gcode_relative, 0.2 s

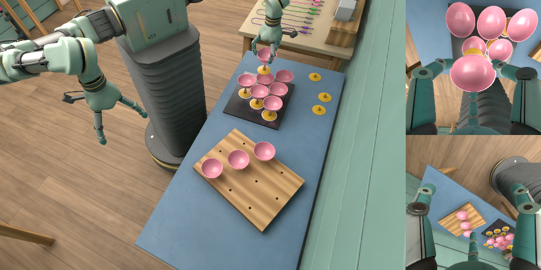R 438 -329 385, 0 0 -100, -57 82 0, 142, tips 0 -82 147, 71 41 147, -71 41 147. L 382 355 242, 0 1 -100, 90 -44 -1, 75, tips 0 44 146, 40 -23 147, -40 -23 147. Base. Camera 967 -319 952, -48 25 -84, 56 83 -8

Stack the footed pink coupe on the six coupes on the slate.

T1 G91 G1 X0.3 Y-0.6 Z-0.3
T2 G91 G1 X5.9 Y-22.5 Z1.5 A-0.3 B-0.2 C0.0 S60.7
